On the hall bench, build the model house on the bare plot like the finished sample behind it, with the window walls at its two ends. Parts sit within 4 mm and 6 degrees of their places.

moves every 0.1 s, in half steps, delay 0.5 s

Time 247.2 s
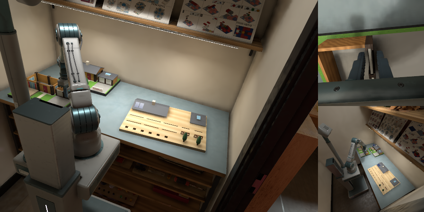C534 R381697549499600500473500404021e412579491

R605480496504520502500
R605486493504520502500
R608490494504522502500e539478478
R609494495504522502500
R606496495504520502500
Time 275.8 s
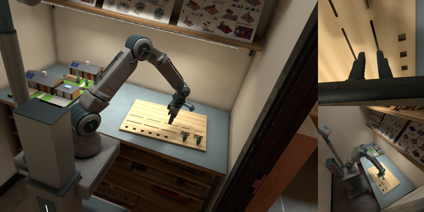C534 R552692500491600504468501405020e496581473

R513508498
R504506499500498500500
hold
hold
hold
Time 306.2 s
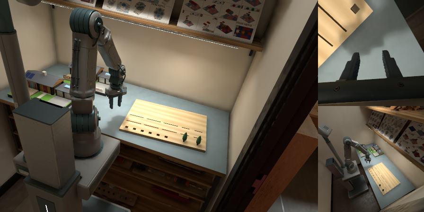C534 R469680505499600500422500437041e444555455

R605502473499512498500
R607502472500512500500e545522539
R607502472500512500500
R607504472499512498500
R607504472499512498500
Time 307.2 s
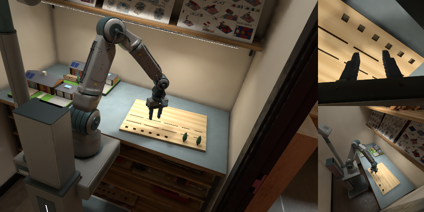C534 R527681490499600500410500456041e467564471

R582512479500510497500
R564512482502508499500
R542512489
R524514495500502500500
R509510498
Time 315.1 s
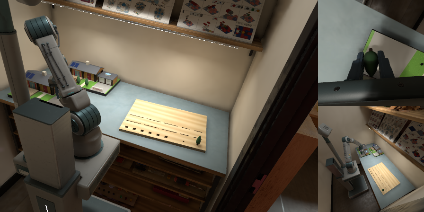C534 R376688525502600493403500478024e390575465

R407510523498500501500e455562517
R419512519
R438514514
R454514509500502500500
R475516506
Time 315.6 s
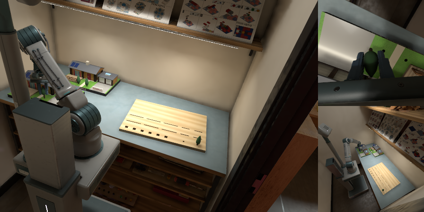C534 R347690532502600492402500479024e377589469

R492518503
R500514500
R502508499
R500504500
hold
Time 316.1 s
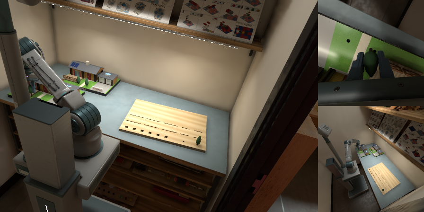C534 R329693536503600491402501479024e370601474

hold
hold
hold
hold
R502498499
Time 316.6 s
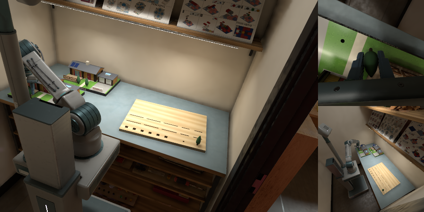C534 R329696536502600491402500480024e370602474

hold
R502498499
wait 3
R500500503
R500502507500500503500
R499504508
R499504508
R499504506501498502500
R500506503
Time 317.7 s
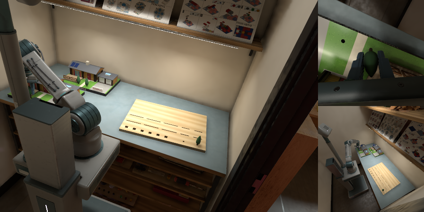C534 R329696536502600491402500479024e370602474

R501506502
R500506500
hold
R501502502
hold
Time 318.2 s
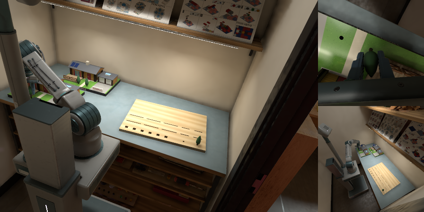C534 R329697538500600492402499479024e371603476

hold
R500500500503500500500
R502502499508500501500
R502504496512500503500
R502504496512500503500
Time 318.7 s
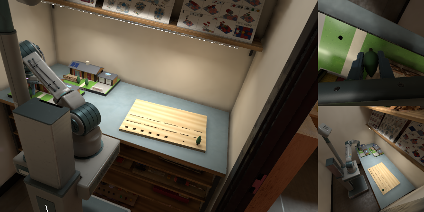C534 R329698538500600492402499479024e370603476

R500506497508500501500
R502508499
R502508499
R500506500
R500506500
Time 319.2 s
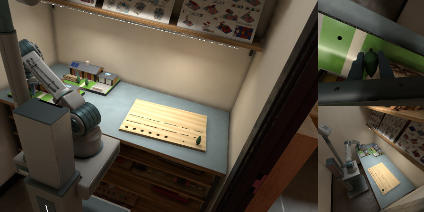C534 R329699538498600499402498479024e370600472

R500506500
hold
hold
R502502499500500500518
hold
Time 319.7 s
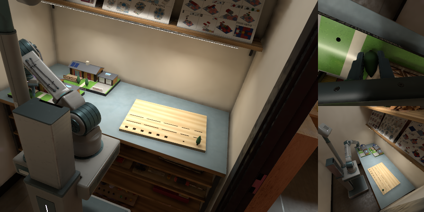C534 R329701538499600501402499479024e369601472

hold
hold
hold
hold
hold
R500486500
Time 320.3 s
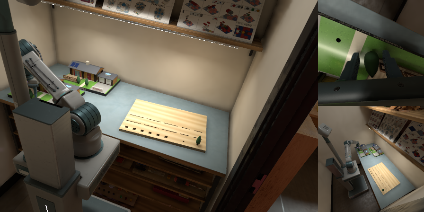C534 R329701538499600501402499479042e369601472

R500470500
R500448500
R500434500
R507434500
R518444497500502500500e515468484
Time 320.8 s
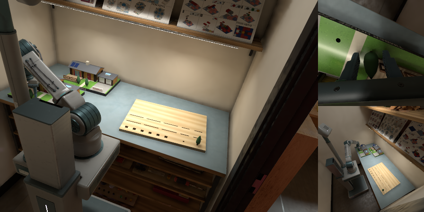C534 R329701538499600501402499479042e370600472

R544454489e525456476
R574460482500504500500e537442472
R596468478500506500500
R603478477
R605486476499504498500
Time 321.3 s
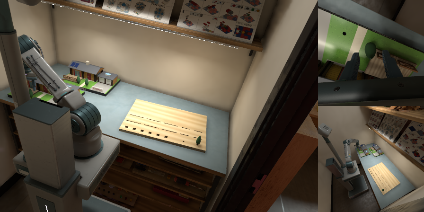C534 R330686538498600501402499479042e373592468

R606488475499506498500
R608490474e552454479
R606492475500504500500
R605494476499506498500
R608494476500506497500
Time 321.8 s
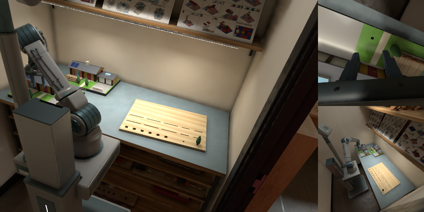C534 R352678532498600501402498482042e386576462

R606496475500504497500
R606498475500504500500
R606498475500506500500e550476487
R606498475499506498500
R605500473499504498500
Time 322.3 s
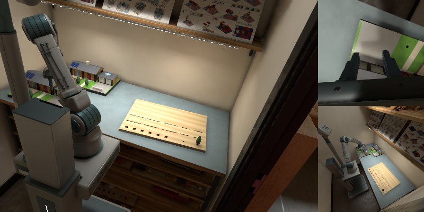C534 R380676525498600501401498487042e401565457

R608502476499506498500
R608502476
R606500475499504498500
R606502475500506497500
R608502474500506497500
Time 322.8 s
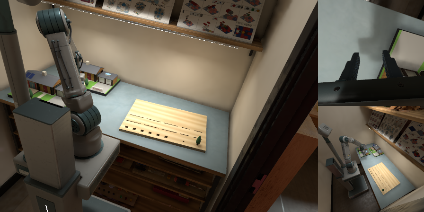C534 R409676518498600501400498491042e416558453

R608504474499504498500e530496497
R606504475500504500500e524498505
R606504475499506498500
R606504475499506498500
R608504474499504498500
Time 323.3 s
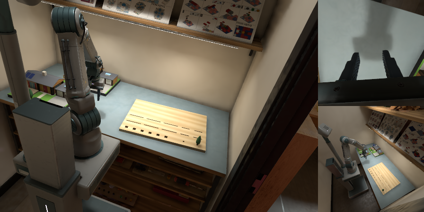C534 R437677511499600501400499496042e430554451

R606504475499504498500
R606504475499506498500e517512540
R606506475e521514547
R606506475500504500500e530516550
R608506474500506500500e539518548
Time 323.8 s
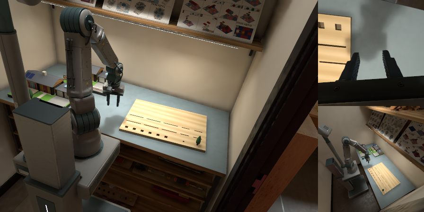C534 R466678504499600501400499501042e436555455

R608506474499506498500e546522548
R605506473499504498500e551522547
R606506475500504497500e555526543
R606506475502504499500e562528539
R606504475500504500500
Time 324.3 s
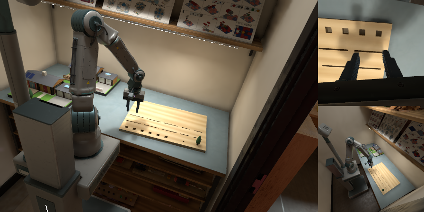C534 R495679498498600501400498505042e444559467

R605506473500506500500
R604506474499506498500
R604506474499506498500
R606506475e574544519
R606508475502504499500e576548515
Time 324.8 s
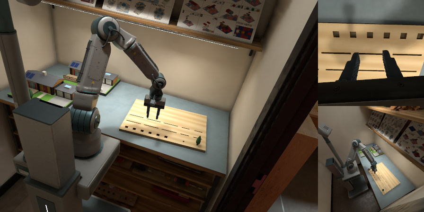C534 R523680491499600501400499509042e461566478

R605508476502506499500
R604508474
R602508476500504500500
R596510478500504500500
R580508480500504497500e558548491
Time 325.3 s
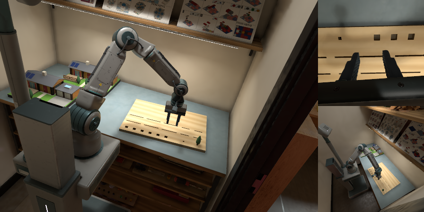C534 R552682484499600500401499514042e481577483

R561508484500504497500e545540493
R541508491e532530493
R528508494e522520493
R513506498
R503504498
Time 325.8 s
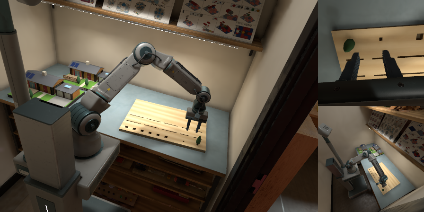C534 R579684477499600500402499518042e501591481

R500502500
hold
hold
hold
R498510501
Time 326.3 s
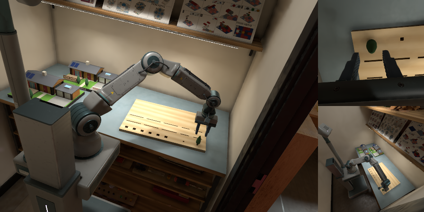C534 R587686475500600500402500520042e506596480

R497522500
R497538500501502502500
R497548500
R497552500
R498546501
R500532500
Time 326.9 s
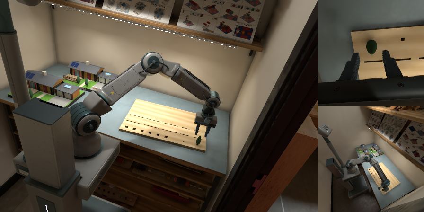C534 R587688475500600500402500519042e506597480

R500522497
R500512500
R500506500
hold
hold
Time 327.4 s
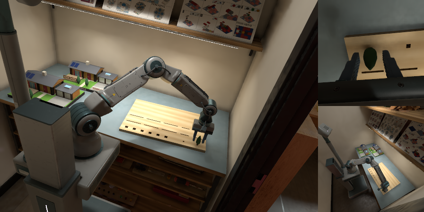C534 R587700475500600501402499520042e510602481

R500500500500500500460
R500500500500500500460
R500500500500500500462
hold
hold
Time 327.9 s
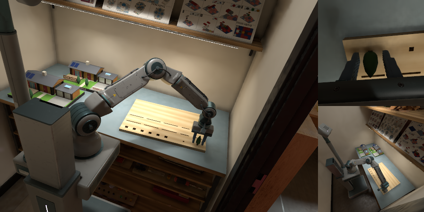C534 R587702475500600501402500520042e510603481

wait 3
R500490500
R498478501e492492506
R494470502
R484468505
R457468510
R429470516497500500500
R408474522
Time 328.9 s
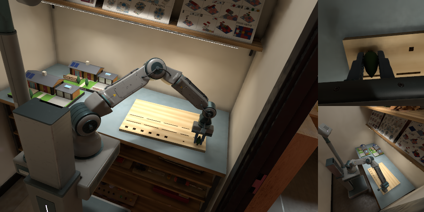C534 R587701475500600501402500520024e510602481

R400480523498502501500e422444519
R397486523498502501500e421450515
R394488525e420452510
R392490524
R392492524498502501500
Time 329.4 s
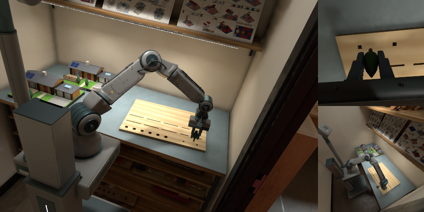C534 R576693478500600500402500520024e497590484

R395492524
R394492525e422466493
R394494525498500501500
R394496525
R395496524498502501500
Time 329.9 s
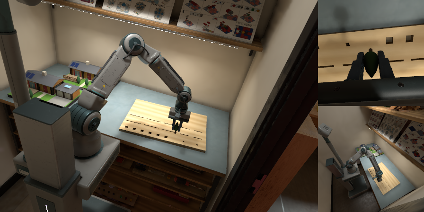C534 R547690484500600499402500521024e476577486

R395496524498502501500
R394498525e429478479
R394498525
R392498526498500501500
R394498525
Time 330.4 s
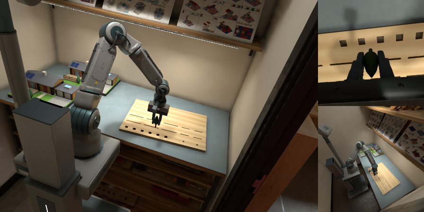C534 R518688491500600498402500522024e455567482

R394498525498502501500
R394498525e443492471
R394498525e444494472
R392500526e447496473
R394500525e451500475
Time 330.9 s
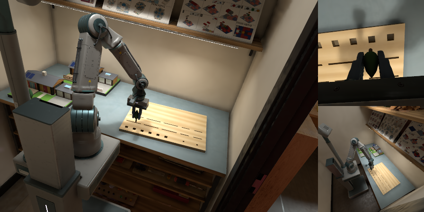C534 R490688498499600497403500523024e437562474

R394500525
R392500526500502503500
R392500526
R394500525
R394500525498500501500e446514485
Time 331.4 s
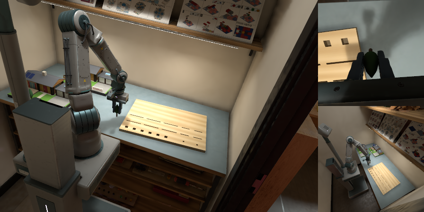C534 R461688504499600496403500524024e422561467

R392502524e443518488
R391502525e447520490
R392502524e450520490
R395502524500502503500e450524493
R394504525
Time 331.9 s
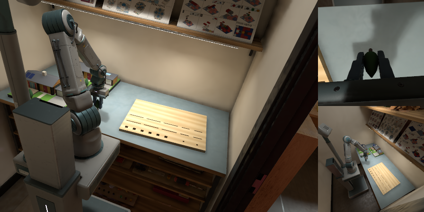C534 R432688511499600495403500525024e409563462

R394504525
R392504524498500501500
R394504525
R394504525e450540500
R394506522500502503500e450542500
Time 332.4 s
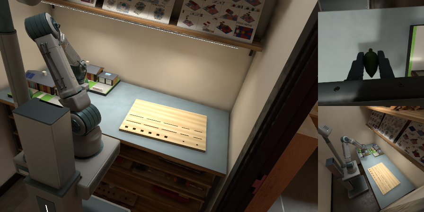C534 R403688518498600493403500526024e395569460

R394508522
R395508524498500501500
R404510522498500501500
R414512519
R435514517e472540509
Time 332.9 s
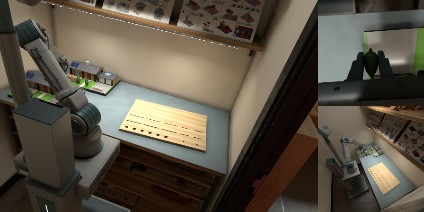C534 R374689525498600492403500526024e381579460

R453516511
R474518505
R491518502
R501512502
R503506500
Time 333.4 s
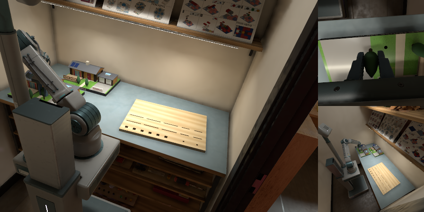C534 R349691530498600491404500527024e372591463

hold
R500502500
hold
hold
R503500500
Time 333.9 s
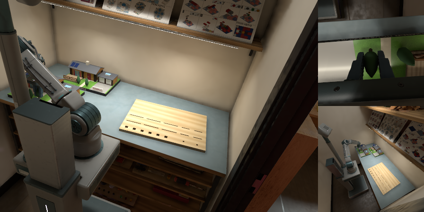C534 R344696532497600491404500527024e370595464

R502500503498502501500
R505500506
R503502508500502503500
R502504506
R502506503
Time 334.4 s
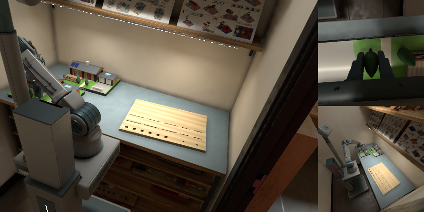C534 R344696532497600492404500527024e370595464

R502506503
R501506502
R500506500
hold
R501502502
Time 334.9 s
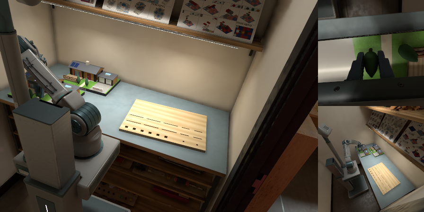C534 R345697533496600491404498528024e370595466

hold
R501500502
R500500500504500499500
R502502499509500498500
R500504497513500498500
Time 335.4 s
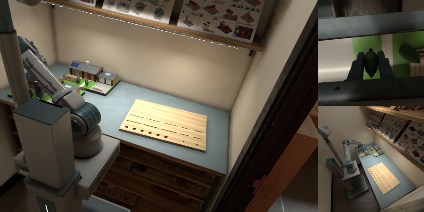C534 R345698534496600491404499528024e370596467

R499506496512500496500
R500506497508500497500
R500508500
R500508500
R500508500
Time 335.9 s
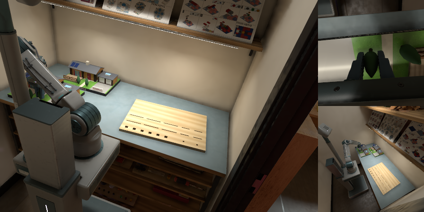C534 R345699533497600497404498528024e369595464

R500506500
hold
R500502500
hold
hold
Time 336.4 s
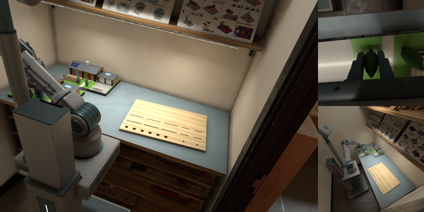C534 R345701533498600500404498528024e368596463

R500502500500500500518
hold
hold
hold
hold
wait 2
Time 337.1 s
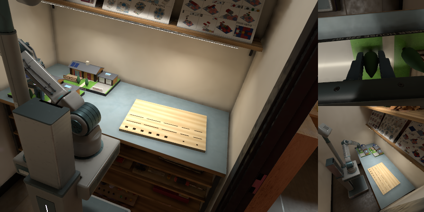C534 R345702533498600500404498528042e368597463

hold
hold
R502488499
R502474499
R500452500e506482485
